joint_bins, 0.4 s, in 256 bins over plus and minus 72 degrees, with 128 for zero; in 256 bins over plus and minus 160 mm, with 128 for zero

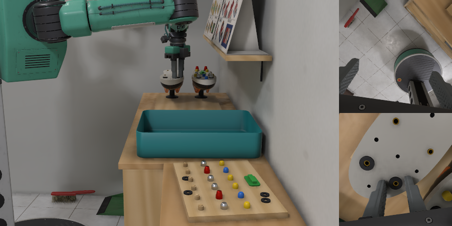R joints 98 28 -104 91 -84 79 -44, 630 -115 157, 0 0 -100, 97 26 0, 29. L joints 143 53 -125 94 120 -98 34, 552 373 437, 0 0 -100, 0 -100 0, 110. Torso joints 609. Base. Camera -349 -1545 431, 53 81 -24, 84 -55 0

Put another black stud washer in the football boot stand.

131 129 129 129 130 131 128 66 128 128 128 128 128 128 128 255 129 128 128 128
